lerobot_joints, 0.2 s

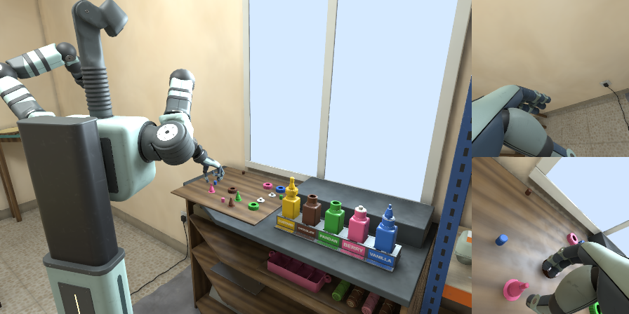R joints 127 -12 23 110 47 -4 67, 484 -170 71, 0 0 -100, 59 -81 0, 36, tips 13 15 105, 20 64 105, 5 63 105, -9 34 55. L joints 170 53 47 109 81 -17 -35, 441 332 393, 0 0 -100, -99 -17 0, 81, tips 13 10 103, 18 -89 104, 3 -89 105, -11 -90 102. Torso joints 702. Base. Camera -691 -614 593, 91 26 -32, 27 -96 -2
{"right_j1.pos": 126.9, "right_j2.pos": -12.5, "right_j3.pos": 22.6, "right_j4.pos": 109.7, "right_j5.pos": 46.9, "right_j6.pos": -4.1, "right_j7.pos": 67.4, "right_grip.pos": 45, "right_thumb_x.pos": 12.9, "right_thumb_y.pos": 14.6, "right_thumb_z.pos": 104.8, "right_index_x.pos": 20.1, "right_index_y.pos": 63.9, "right_index_z.pos": 105.1, "right_middle_x.pos": 5.3, "right_middle_y.pos": 63.5, "right_middle_z.pos": 105.1, "right_ring_x.pos": -8.6, "right_ring_y.pos": 33.9, "right_ring_z.pos": 55.5, "left_j1.pos": 169.9, "left_j2.pos": 53.4, "left_j3.pos": 47.4, "left_j4.pos": 109.2, "left_j5.pos": 81.2, "left_j6.pos": -16.8, "left_j7.pos": -34.9, "left_grip.pos": 100, "left_thumb_x.pos": 12.6, "left_thumb_y.pos": 10.3, "left_thumb_z.pos": 103.3, "left_index_x.pos": 17.7, "left_index_y.pos": -89.0, "left_index_z.pos": 104.3, "left_middle_x.pos": 3.4, "left_middle_y.pos": -89.5, "left_middle_z.pos": 105.3, "left_ring_x.pos": -10.6, "left_ring_y.pos": -90.1, "left_ring_z.pos": 102.1, "t1.pos": 702.3, "forward.pos": 0.0, "left.pos": 0.0, "turn_left.pos": 0.0}

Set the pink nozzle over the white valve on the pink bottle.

{"right_j1.pos": 125.2, "right_j2.pos": -11.8, "right_j3.pos": 24.9, "right_j4.pos": 108.1, "right_j5.pos": 49.4, "right_j6.pos": -3.6, "right_j7.pos": 66.8, "right_grip.pos": 46, "right_thumb_x.pos": 13.0, "right_thumb_y.pos": 14.5, "right_thumb_z.pos": 104.9, "right_index_x.pos": 20.1, "right_index_y.pos": 63.7, "right_index_z.pos": 105.1, "right_middle_x.pos": 5.3, "right_middle_y.pos": 64.1, "right_middle_z.pos": 105.3, "right_ring_x.pos": -8.6, "right_ring_y.pos": 33.9, "right_ring_z.pos": 55.6, "left_j1.pos": 169.9, "left_j2.pos": 53.4, "left_j3.pos": 47.4, "left_j4.pos": 109.3, "left_j5.pos": 81.2, "left_j6.pos": -16.8, "left_j7.pos": -34.7, "left_grip.pos": 100, "left_thumb_x.pos": 12.6, "left_thumb_y.pos": 10.3, "left_thumb_z.pos": 103.3, "left_index_x.pos": 17.8, "left_index_y.pos": -89.0, "left_index_z.pos": 104.3, "left_middle_x.pos": 3.4, "left_middle_y.pos": -89.5, "left_middle_z.pos": 105.3, "left_ring_x.pos": -10.6, "left_ring_y.pos": -90.1, "left_ring_z.pos": 102.1, "t1.pos": 703.0, "forward.pos": 0.0, "left.pos": -0.1, "turn_left.pos": 0.0}
